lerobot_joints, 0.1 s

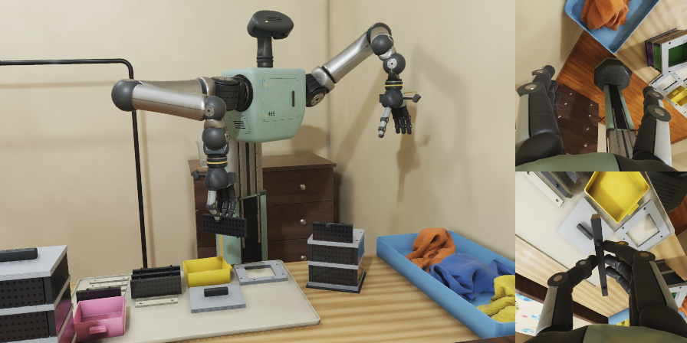R joints 76 98 -86 130 -80 -4 15, 303 -453 244, 0 2 -100, -29 96 2, 6, tips 0 -13 144, 23 11 146, 0 11 147, -23 12 146. L joints 138 35 -126 114 -71 33 -109, 482 202 445, 0 0 -100, 0 -100 0, 126, tips 0 76 145, 23 -74 147, 0 -74 147, -23 -74 147. Torso joints 840. Base. Camera 1373 -1314 607, -71 68 -17, 69 72 -3
{"right_j1.pos": 76.0, "right_j2.pos": 98.3, "right_j3.pos": -86.0, "right_j4.pos": 130.1, "right_j5.pos": -80.3, "right_j6.pos": -3.9, "right_j7.pos": 14.9, "right_grip.pos": 5, "right_thumb_x.pos": 0.0, "right_thumb_y.pos": -12.9, "right_thumb_z.pos": 144.2, "right_index_x.pos": 23.0, "right_index_y.pos": 10.7, "right_index_z.pos": 146.3, "right_middle_x.pos": 0.0, "right_middle_y.pos": 11.2, "right_middle_z.pos": 146.6, "right_ring_x.pos": -23.0, "right_ring_y.pos": 12.0, "right_ring_z.pos": 146.2, "left_j1.pos": 138.2, "left_j2.pos": 35.4, "left_j3.pos": -125.6, "left_j4.pos": 113.5, "left_j5.pos": -70.9, "left_j6.pos": 32.8, "left_j7.pos": -108.6, "left_grip.pos": 100, "left_thumb_x.pos": 0.0, "left_thumb_y.pos": 75.7, "left_thumb_z.pos": 144.9, "left_index_x.pos": 23.0, "left_index_y.pos": -74.0, "left_index_z.pos": 146.6, "left_middle_x.pos": 0.0, "left_middle_y.pos": -74.0, "left_middle_z.pos": 146.6, "left_ring_x.pos": -23.0, "left_ring_y.pos": -74.0, "left_ring_z.pos": 146.6, "t1.pos": 839.9, "forward.pos": 0.0, "left.pos": 0.0, "turn_left.pos": 0.0}

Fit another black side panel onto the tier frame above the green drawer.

{"right_j1.pos": 76.3, "right_j2.pos": 95.3, "right_j3.pos": -84.7, "right_j4.pos": 129.8, "right_j5.pos": -81.8, "right_j6.pos": -3.6, "right_j7.pos": 21.2, "right_grip.pos": 0, "right_thumb_x.pos": 0.0, "right_thumb_y.pos": 4.1, "right_thumb_z.pos": 136.1, "right_index_x.pos": 23.0, "right_index_y.pos": 0.5, "right_index_z.pos": 142.3, "right_middle_x.pos": 0.0, "right_middle_y.pos": 0.9, "right_middle_z.pos": 142.0, "right_ring_x.pos": -23.0, "right_ring_y.pos": 2.8, "right_ring_z.pos": 142.8, "left_j1.pos": 138.3, "left_j2.pos": 35.6, "left_j3.pos": -125.5, "left_j4.pos": 113.8, "left_j5.pos": -70.9, "left_j6.pos": 32.8, "left_j7.pos": -108.4, "left_grip.pos": 100, "left_thumb_x.pos": 0.0, "left_thumb_y.pos": 75.7, "left_thumb_z.pos": 144.9, "left_index_x.pos": 23.0, "left_index_y.pos": -74.0, "left_index_z.pos": 146.6, "left_middle_x.pos": 0.0, "left_middle_y.pos": -74.0, "left_middle_z.pos": 146.6, "left_ring_x.pos": -23.0, "left_ring_y.pos": -74.0, "left_ring_z.pos": 146.6, "t1.pos": 840.0, "forward.pos": -0.1, "left.pos": -0.1, "turn_left.pos": 0.0}
